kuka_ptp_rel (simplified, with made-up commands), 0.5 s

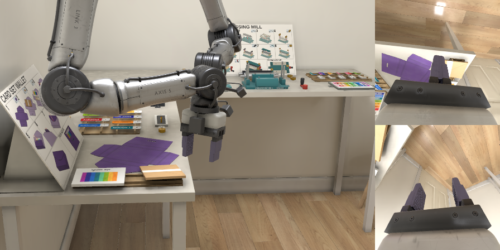R joints -3 28 -41 117 14 -101 -42, 272 -179 951, -2 -12 -99, 100 -3 -1, 60. L joints 11 31 -77 119 18 -91 104, 180 82 936, -1 0 -100, 43 -90 0, 0. Torso joints 687. Base. Camera 707 -1215 1384, -39 87 -31, 91 42 1

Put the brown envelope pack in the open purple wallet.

R: PTP_REL {A1 -2.57, A2 1.59, A3 -17.73, A4 -1.12, A5 -11.97, A6 7.17, A7 -12.28}
L: PTP_REL {A1 -11.22, A2 -6.16, A3 -4.99, A4 -8.95, A5 -14.12, A6 5.40, A7 12.23}
L: GRIP(0.6)
SET_torso({t1 1.0})
